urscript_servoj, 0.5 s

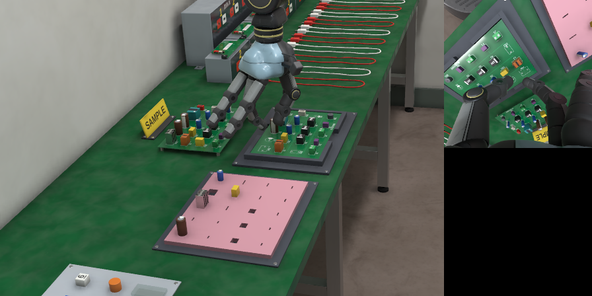R joints -4 31 3 121 2 27 -57, 610 78 69, 2 5 -100, 46 88 5, 18, tips 0 -22 176, 30 122 160, 0 19 178, -30 125 157. Torso joints 474. Camera -109 1329 736, 50 -74 -45, -85 -52 -9
servoj([-0.0746, 0.5329, 0.0524, 2.1131, 0.0352, 0.4684, -0.9989])
rq_move(225)
set_thumb([0.000, -0.022, 0.176])
set_index([0.030, 0.122, 0.160])
set_middle([0.000, 0.019, 0.178])
set_ring([-0.030, 0.125, 0.157])
set_torso([0.474])

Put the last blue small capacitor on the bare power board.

servoj([-0.3627, 0.5888, -0.0362, 1.9983, 0.1039, 0.5088, -0.5617])
set_thumb([0.000, -0.021, 0.176])
set_index([0.030, 0.124, 0.157])
set_ring([-0.030, 0.125, 0.156])
